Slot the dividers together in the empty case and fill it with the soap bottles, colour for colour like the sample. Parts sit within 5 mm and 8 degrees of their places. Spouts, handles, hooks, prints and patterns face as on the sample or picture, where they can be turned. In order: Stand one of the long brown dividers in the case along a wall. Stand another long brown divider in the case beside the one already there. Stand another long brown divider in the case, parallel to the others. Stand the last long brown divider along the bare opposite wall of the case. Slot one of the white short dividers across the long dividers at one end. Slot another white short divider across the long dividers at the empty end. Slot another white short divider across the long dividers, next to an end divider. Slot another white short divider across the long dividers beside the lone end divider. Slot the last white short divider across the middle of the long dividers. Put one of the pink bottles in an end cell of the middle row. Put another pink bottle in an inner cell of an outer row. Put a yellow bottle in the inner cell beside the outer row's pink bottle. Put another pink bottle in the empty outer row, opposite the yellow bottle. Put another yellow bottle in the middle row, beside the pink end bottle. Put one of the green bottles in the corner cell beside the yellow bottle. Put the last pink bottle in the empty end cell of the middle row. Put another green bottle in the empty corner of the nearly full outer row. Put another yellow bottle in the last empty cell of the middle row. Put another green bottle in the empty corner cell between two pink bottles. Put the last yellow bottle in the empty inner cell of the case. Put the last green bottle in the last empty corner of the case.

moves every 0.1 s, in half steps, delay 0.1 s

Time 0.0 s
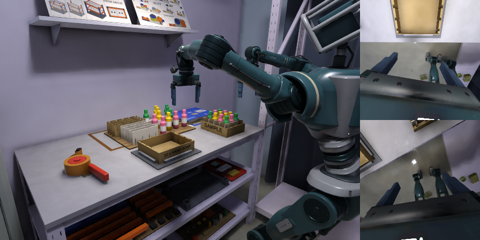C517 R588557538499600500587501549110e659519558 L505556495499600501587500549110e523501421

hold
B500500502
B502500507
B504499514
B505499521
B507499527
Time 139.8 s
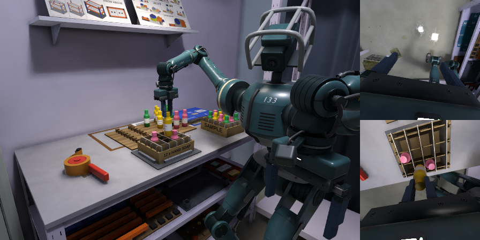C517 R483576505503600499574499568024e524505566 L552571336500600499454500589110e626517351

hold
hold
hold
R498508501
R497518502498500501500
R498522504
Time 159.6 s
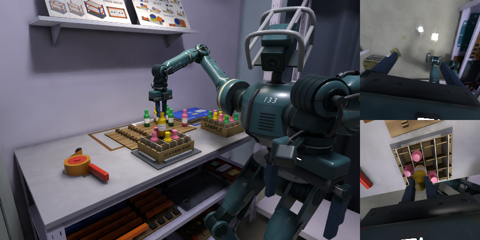C517 R475579514501600499574500567024e526503566 L552571336499600499454500589110e626517351

hold
R500508500
R500518500
R500522500
R500522500
R500524500
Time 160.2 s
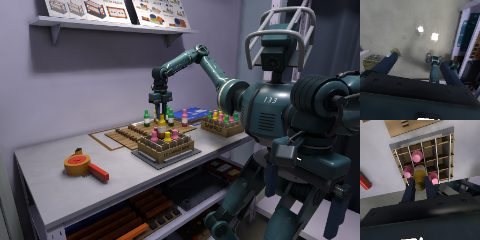C517 R475582514500600499574500567024e525504566 L552571336499600499454500589110e626517351

R500526500
R500528500
R500530500
R500530500e488502491
R499528498
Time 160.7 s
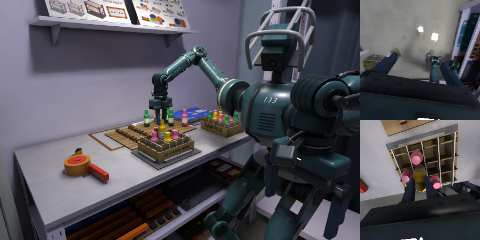C517 R475589514501600499574500567024e522506565 L553571336499600499454500589110e626517351

R499528498
R500530500
R501532502
R500530500
R500524500
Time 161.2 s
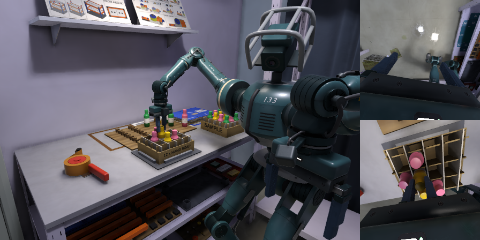C517 R475598514501600499574500567024e519507564 L552571336499600499454500589110e626517351

R500518500
R500510500
hold
hold
R500502500500500500511
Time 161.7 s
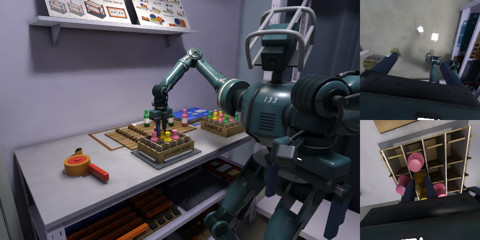C517 R475602514501600500574500567024e517509563 L553571336499600499454500589110e626517351

hold
hold
hold
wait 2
R500480500
R498462501
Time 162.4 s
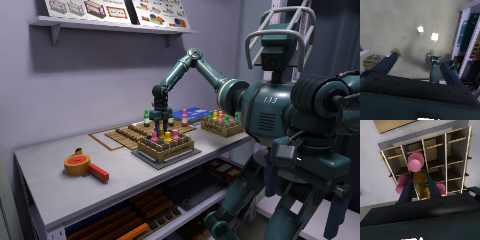C517 R475602514501600500574500567035e517509563 L552571336499600499454500589110e626517351

R500454507
R502454516500500500507
R503460546
R506468576e552510548
R507478598e560514552
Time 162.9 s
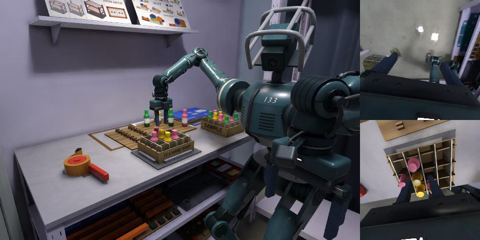C517 R475590521500600499574500567042e524508569 L552571336499600499454500589110e626517351

R508484605e562516548
R509488609502500499500e561512539
R507492611e558506529
R508496612e553504522
R508498612e546504517
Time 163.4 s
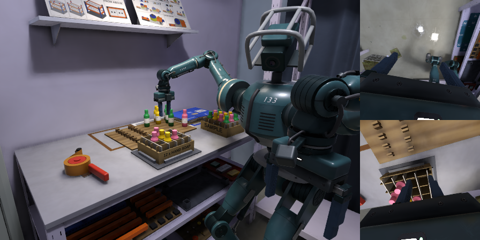C517 R477586550500600499574500567042e541511581 L553571336499600499454500589110e626517351

R507498611e540504512
R507500611500500500500e533506510
R507502611
R507502611
R509504609
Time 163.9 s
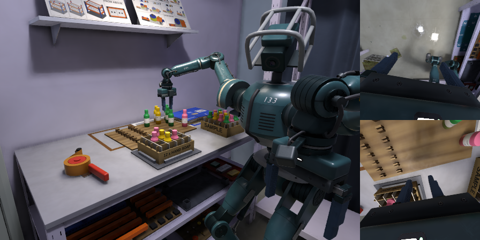C517 R479586581500600499574501568042e552513585 L553571336499600499454500589110e626517351

R507506608
R507508611
R507510608
R507514601
R505518592
